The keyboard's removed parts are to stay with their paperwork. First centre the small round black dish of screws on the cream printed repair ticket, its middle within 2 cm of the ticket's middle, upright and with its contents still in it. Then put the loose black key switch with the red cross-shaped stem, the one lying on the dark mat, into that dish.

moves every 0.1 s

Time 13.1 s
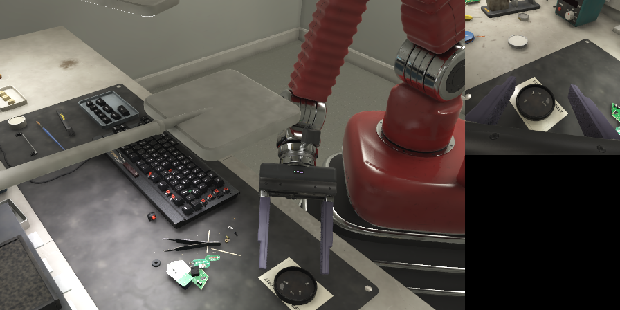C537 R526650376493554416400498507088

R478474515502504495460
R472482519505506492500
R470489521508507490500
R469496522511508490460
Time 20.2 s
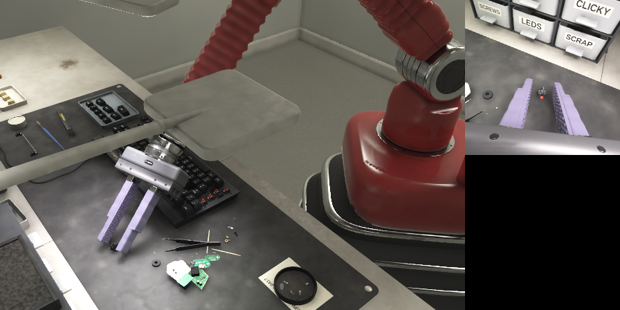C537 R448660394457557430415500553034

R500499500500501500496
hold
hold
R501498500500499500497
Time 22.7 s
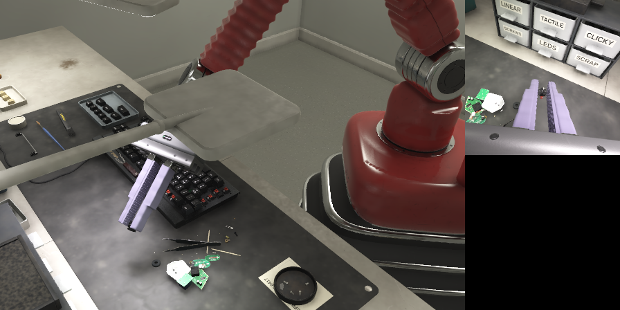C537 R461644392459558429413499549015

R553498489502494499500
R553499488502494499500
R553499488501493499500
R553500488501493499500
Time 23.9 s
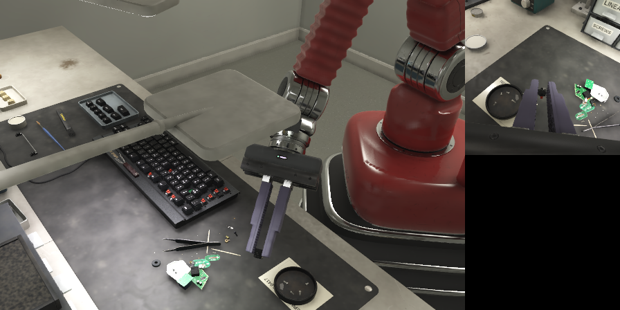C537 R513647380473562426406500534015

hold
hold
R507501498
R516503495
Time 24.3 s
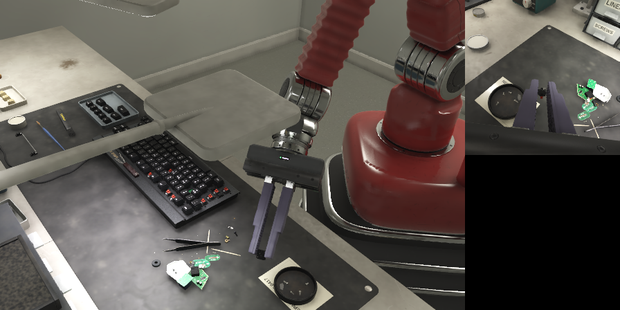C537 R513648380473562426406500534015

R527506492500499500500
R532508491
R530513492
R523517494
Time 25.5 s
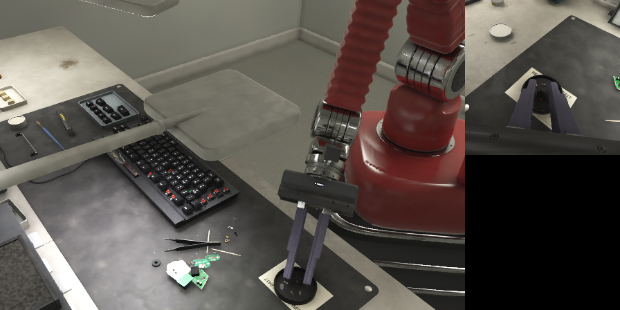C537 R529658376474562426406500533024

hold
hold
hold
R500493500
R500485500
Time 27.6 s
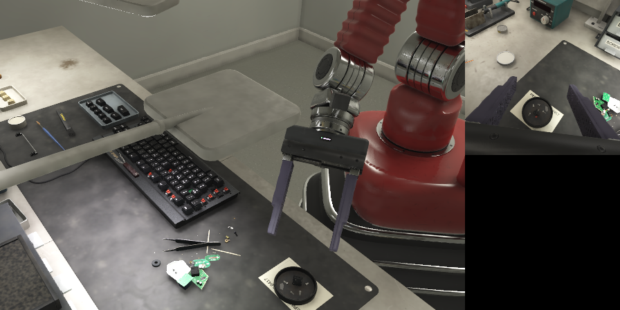C537 R529634376474562426406500533085

hold
hold
hold
hold
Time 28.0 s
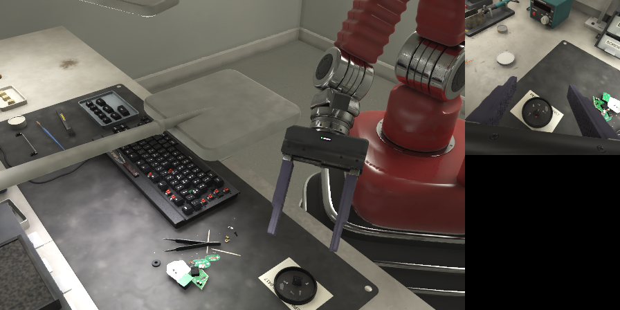C537 R529634376474562426406500533085

done
